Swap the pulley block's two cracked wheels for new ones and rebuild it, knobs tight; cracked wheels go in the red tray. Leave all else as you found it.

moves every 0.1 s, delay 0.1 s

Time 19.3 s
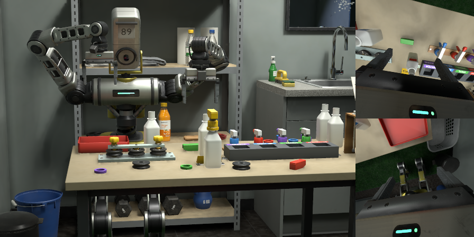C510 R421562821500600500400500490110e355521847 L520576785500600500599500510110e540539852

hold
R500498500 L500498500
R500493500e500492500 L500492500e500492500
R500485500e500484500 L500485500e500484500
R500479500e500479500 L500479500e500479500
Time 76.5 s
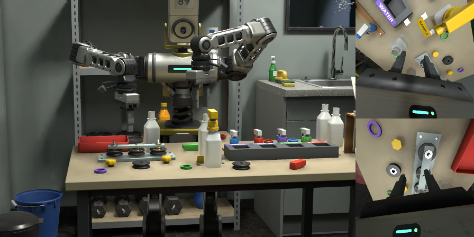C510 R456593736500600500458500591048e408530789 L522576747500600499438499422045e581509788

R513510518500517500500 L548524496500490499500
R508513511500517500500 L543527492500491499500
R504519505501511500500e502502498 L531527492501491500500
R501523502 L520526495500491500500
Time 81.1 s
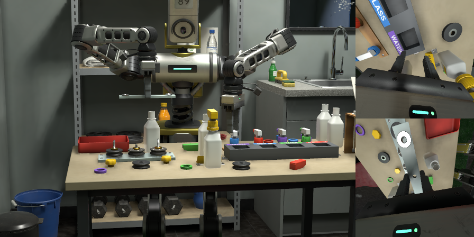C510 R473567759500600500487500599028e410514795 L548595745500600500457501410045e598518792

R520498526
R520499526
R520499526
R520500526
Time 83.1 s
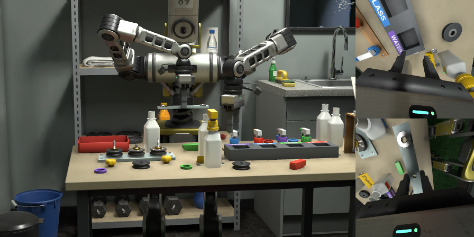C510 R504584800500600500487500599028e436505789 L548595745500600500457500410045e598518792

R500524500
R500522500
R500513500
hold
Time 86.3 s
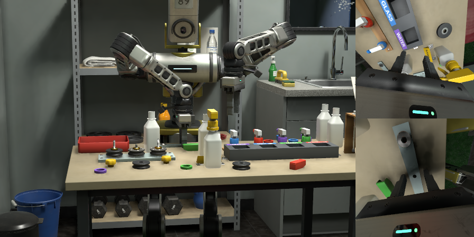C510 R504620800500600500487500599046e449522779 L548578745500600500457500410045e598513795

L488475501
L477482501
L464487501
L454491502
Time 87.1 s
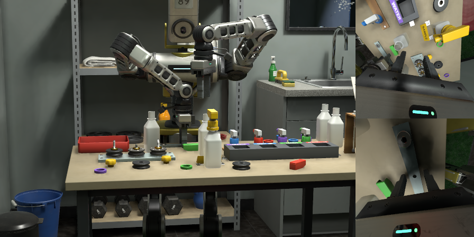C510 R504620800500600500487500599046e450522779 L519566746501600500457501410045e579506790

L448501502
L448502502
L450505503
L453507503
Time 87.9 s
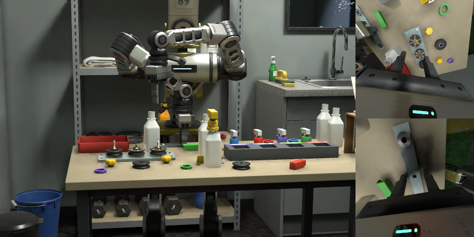C510 R504620800500600500487500599046e450522779 L482572748501600501457501410045e544512785

L501532499e501509495
L501540500
L500546501
L500548500
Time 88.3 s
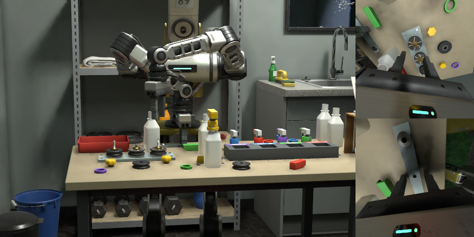C510 R504620800500600500487500599046e450522779 L482587748500600500457501410045e543517782

L500545500
L500539500
L500530500
L500522500
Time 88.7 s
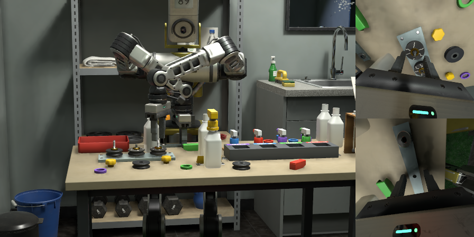C510 R504620800500600500487500599046e450522779 L482605748501600501457501410045e542526779

L500515500
L500509500
hold
L500501500
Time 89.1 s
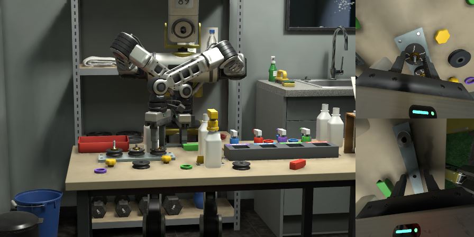C510 R504620800500600500487500599046e450522779 L482611748500600500457501410045e541530778

L500500500500500500460
L500500500500500500460
L500500500500500500463
hold
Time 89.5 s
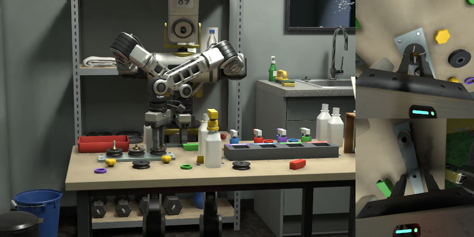C510 R504620800500600500487500599046e450522779 L482611748500600500457500410025e541530778

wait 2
L500494500
L500488500
L500480500
L500474500
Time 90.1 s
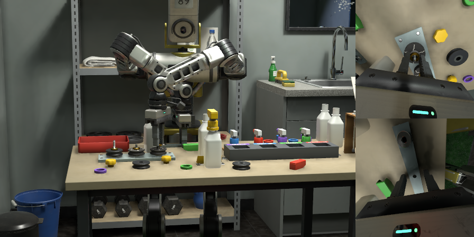C510 R504620800500600500487500599046e450522779 L482608748500600500457500410025e542528779

L501468500
L500465500
L500465500
L500465500
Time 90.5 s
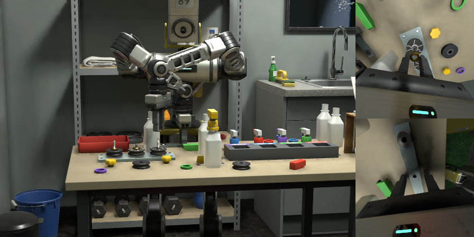C510 R504620800500600500487500599046e450522779 L482593748500600500457500410025e543522780

L500465500
L500465499
L500466500
L502469501
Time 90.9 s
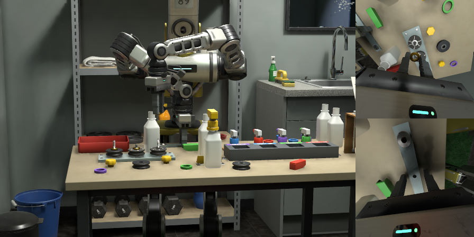C510 R504620800500600500487500599046e450522779 L482578747500600500457500410025e544515783

L511477507500501500500
L523485513
L536491519500502500500
L545493522500503500500
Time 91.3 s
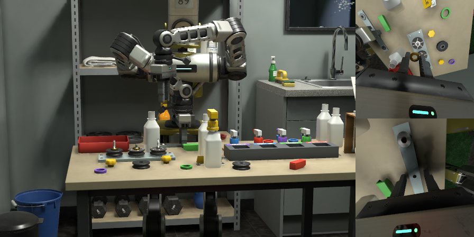C510 R504620800500600500487500599046e450522779 L489569751500600500456500410025e550509785

L549495521e551484513
L551497518501502500500
L553498513501502500500
L554498506501502499500
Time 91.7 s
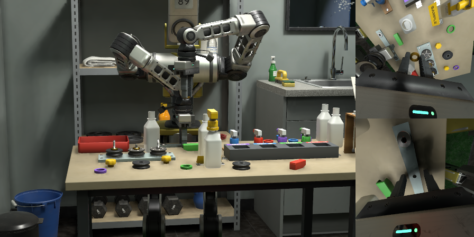C510 R504620800500600500487500599046e449522779 L510567760499600500453500412025e572502790

L554499497500502499500
L552501488500502499500
L547502476500502500500
L541503466500502500500
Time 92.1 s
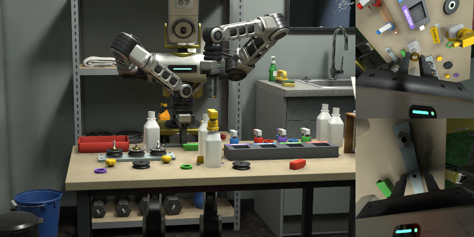C510 R504620800500600500487500599046e449522779 L533567758500600500450500413025e591505797

L534503459500502499500
L527504454500502499500
L521505450500502499500e484510483
L516506448500502500500
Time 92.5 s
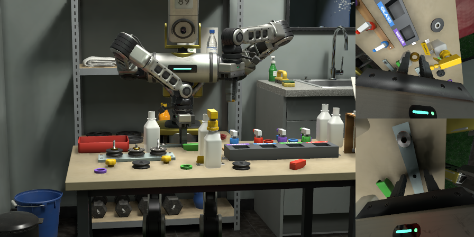C510 R504620800500600500487500599046e449522779 L547569739500600501448501415025e595511794

L511506448499502500500
L508508450499502500500
L504510458499503500500
L501513469
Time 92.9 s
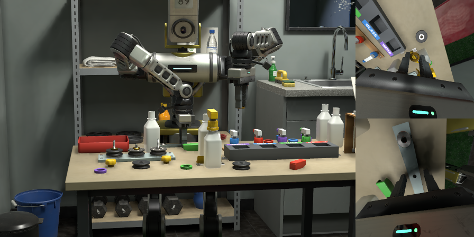C510 R504620800500600500487500599046e450522779 L552572718500600501445501416025e583518784

L499517483
L499522494
L499531499
L499539500
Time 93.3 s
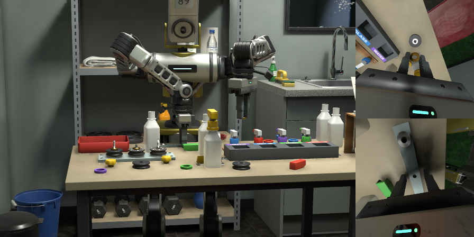C510 R504620800500600500487500599046e450522779 L552580712500600501444500417025e576525780

L500544500
L500544500
L500540500
L500534500
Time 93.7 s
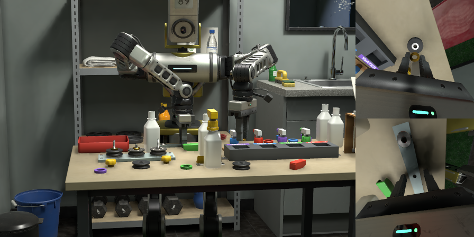C510 R504620800500600500487500599046e450522779 L552599712500600501444500417025e578532778

L500524500
L500516500
L500508500
hold
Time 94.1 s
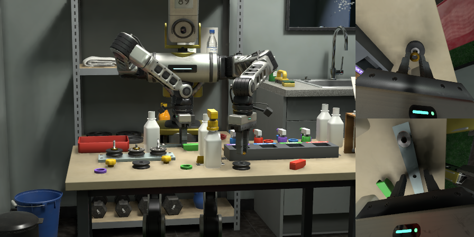C510 R504620800500600500487500599046e450522779 L552609712500600501444500417025e578538777

L499500500
hold
L500500500
hold
L500501500
L499505499
L499510499
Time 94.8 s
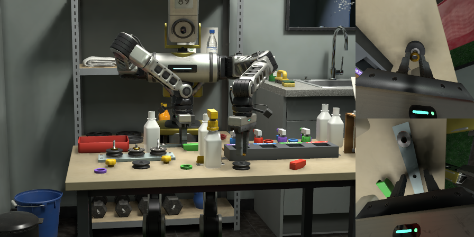C510 R504620800500600500487500599046e450522779 L552609712500600500444500417025e578539777

L499513499
L499514500
L500510500
L500505500499501500515
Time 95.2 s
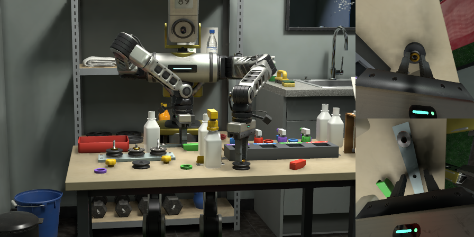C510 R504620800500600500487500599046e450522779 L552615711500600501444500417025e577542777

hold
L500500500500500500500
hold
hold
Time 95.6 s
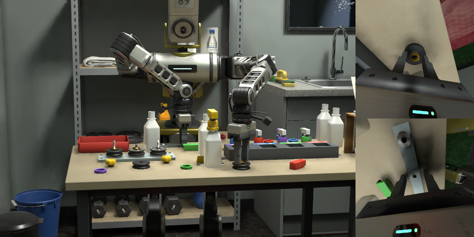C510 R504620800500600500487500599046e450522779 L552615711500600500444500417040e577542777

hold
R500495500
R500490500
R500484500
R500478500
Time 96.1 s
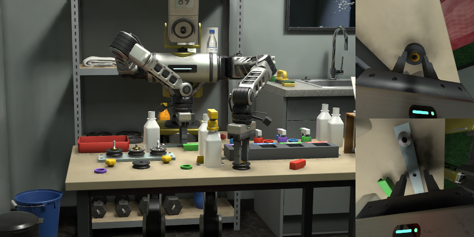C510 R504618800500600500487500599046e449521780 L552615711500600500444500417040e577542777

R500473500
R500472500
R500473500
R500474499500500501532
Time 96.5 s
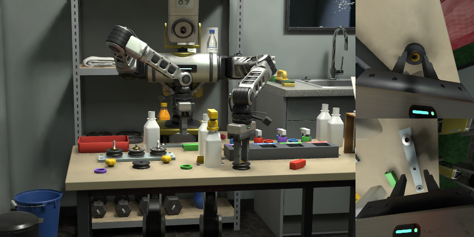C510 R504607800500600500487500599046e444515782 L552615711500600500444500417040e577542777

R501478490500504501500
R503482479500509500500
R503487467500511500500
R502490459500511500500e494501500
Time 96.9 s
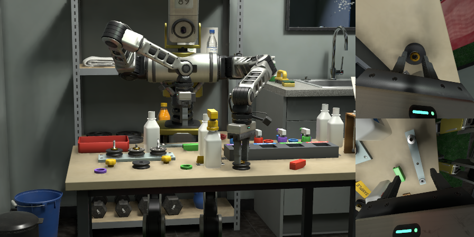C510 R505598795500600500493500600078e440512784 L552615711500600500444500417040e577542777

R498493454500511500500e493502500
R493495453500511500500
R487497454500511500500
R482499456500511500500
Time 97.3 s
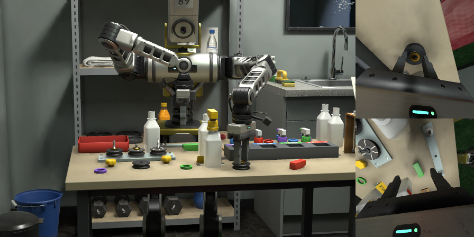C510 R504594776500600500510500600078e437513784 L552615711500600500444500417040e577542777

R476500459499511500500
R472502462499511500500
R468504466499510500500
R468507471500510500500
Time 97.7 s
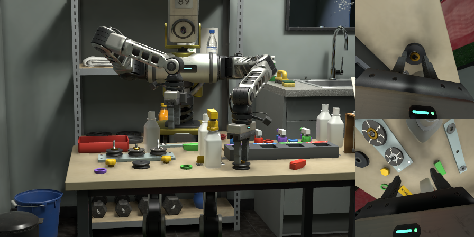C510 R494594758500600500526500597078e430517784 L552615711500600500444500417040e577542777

R473510479500511500500
R481513486500510500500
R490516493499506500500
R497520498
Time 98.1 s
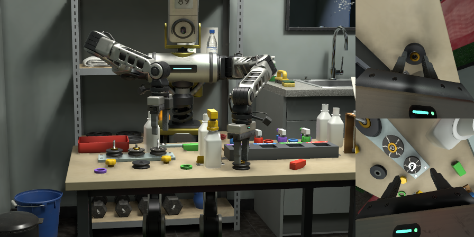C510 R483598748500600500541499591078e424521784 L552615711500600500444500417040e577542777

R500526500e505508495
R500530500
R500526500
R500519500
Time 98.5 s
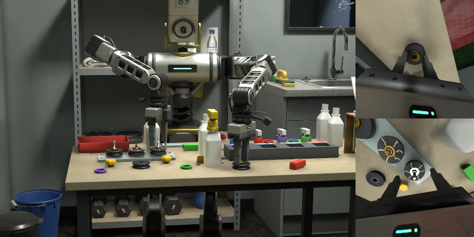C510 R482609748500600500542500591078e425525782 L552615711500600500444500417040e577542777

R500512500
R500508500
hold
R501501500
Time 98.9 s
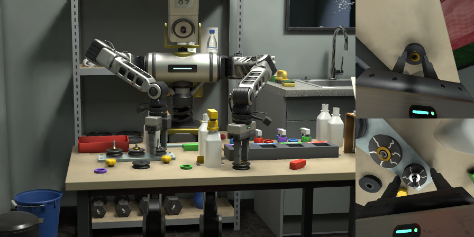C510 R482615748500600500542500591078e426528781 L552615711500600500444500417040e577542777

R501500500500500500460
R500500500500500500460
R500500500500500500460
R500500500500500500490
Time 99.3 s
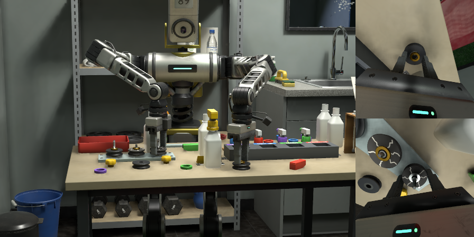C510 R482616748500600500542500591059e426529781 L552615711500600500444500417040e577542777

R500500500500500500490
R500500500500500500490
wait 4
R500494500
R500487500
R500479500
R500473500
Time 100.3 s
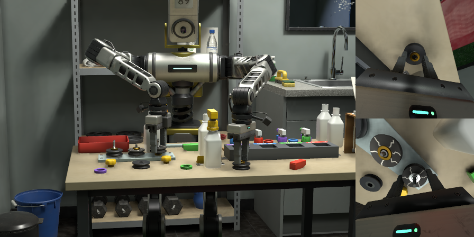C510 R482613748500600500542500591059e425527781 L552615711500600500444500417040e577542777

R500469500
R498469500501499500500
R489476498501494500500
R477484496500488500500
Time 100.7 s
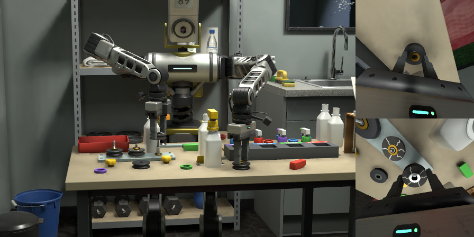C510 R481600748500600500542500591059e423522784 L552615711500600500444500417040e577542777

R465489496500484500500
R456492497500484501500e469499517
R452495501500484501500e466500521
R452497507500484500500e465502524
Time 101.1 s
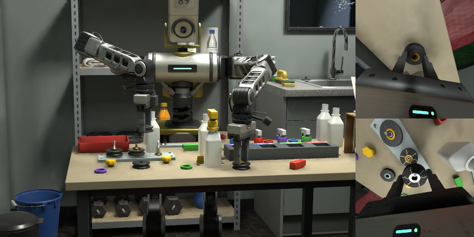C510 R468595746500600500522500598059e413521789 L552615711500600500444500417040e577542777

R454498515500484500500
R457499522500484500500
R463501531500484501500
R471502539500484501500
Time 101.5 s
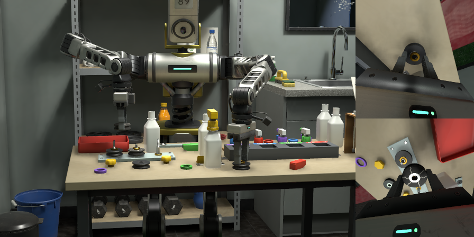C510 R448594752501600500498500600059e397523801 L552615711500600500444500417040e577542777

R480504544501484500500
R487506547501484500500
R493507547501484500500
R497508544501485501500
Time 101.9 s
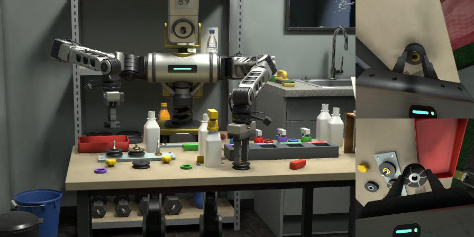C510 R438596770501600499473501596059e384529817 L552615711500600500444500417040e577542777

R500510535500485501500
R501512525500485500500
R501514513501491500500
R500514504501497500500
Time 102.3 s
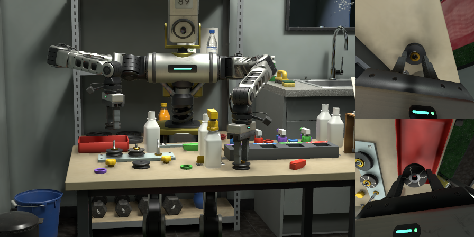C510 R437600786500600499452500588059e378535826 L552615711500600500444500417040e577542777

R500510501
R500505500
R500502500
hold
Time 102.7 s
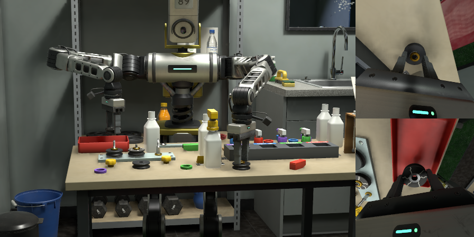C510 R437604787500600500449500586059e378536826 L552615711500600500444500417040e577542777

hold
R502506500
R503513501e501509495
R502522501
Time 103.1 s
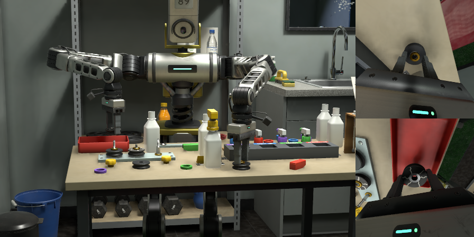C510 R437606787500600500450500586059e378536826 L552615711500600500444500417040e577542777

R500527501
R500524500
R500517500e500509497
R500510500e500509499
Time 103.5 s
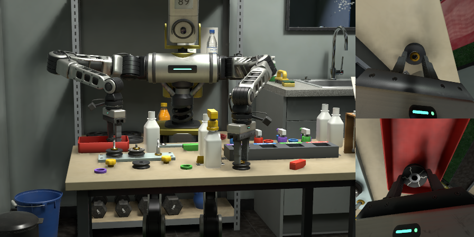C510 R438616787500600500450500586059e379540823 L552615711500600500444500417040e577542777

R500506500499500500510e500505500
Re500501500
R500500500500500500500
hold
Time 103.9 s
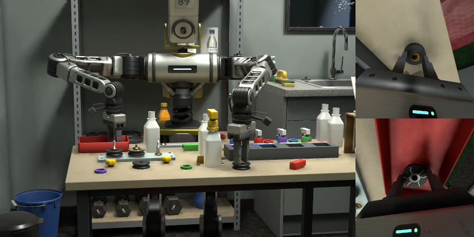C510 R438619787500600499450500586059e379543823 L552615711500600500444500417040e577542777

hold
hold
hold
hold
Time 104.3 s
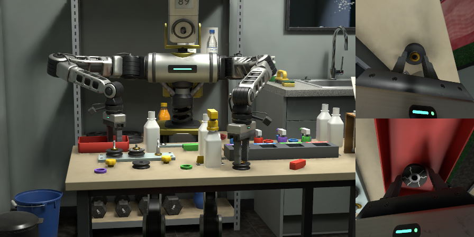C510 R438619787500600500450500586069e379543823 L552615711500600500444500417040e577542777

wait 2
R500494500
R500486500
R500476500
R500468500
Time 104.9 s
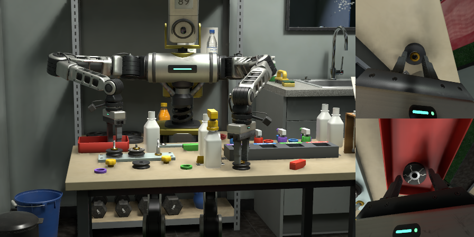C510 R438615787500600500450500586069e378542823 L552615711500600500444500417040e577542777

R500464500
R501465499500500500475
R505471492
R510479483
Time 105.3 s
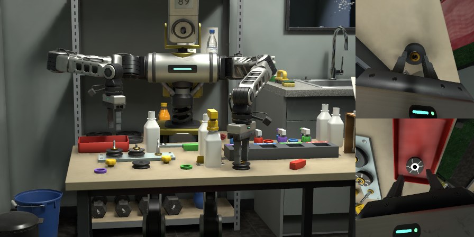C510 R438600787500600499450501586045e378539826 L552615711500600500444500417040e577542777

R516486472e514482471
R520491464e520482464
R522494460e524485462
R523497460e527489463
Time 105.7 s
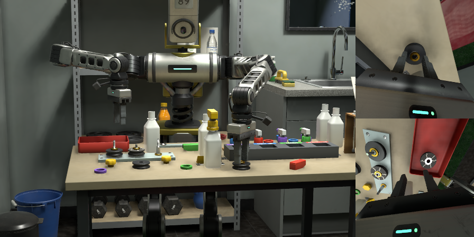C510 R446594774500600500450500586044e384532815 L552615711500600500444500417040e577542777

R524499459
R524501459
R523504460
R521508463
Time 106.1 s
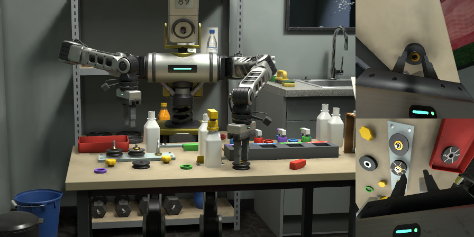C510 R456594756500600500450500586044e396529799 L552615711500600500444500417040e577542777

R516511471
R510513480
R505515490
R501517497
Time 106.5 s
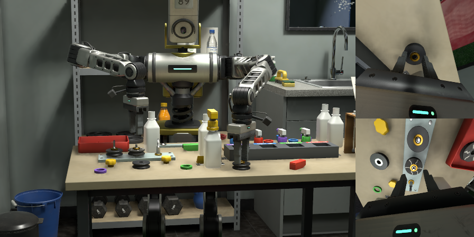C510 R462599745500600500450500586044e406531790 L552615711500600500444500417040e577542777

R500520500500501500500
R500522501e501507498
R500519500e500505499
R500514500e500505499
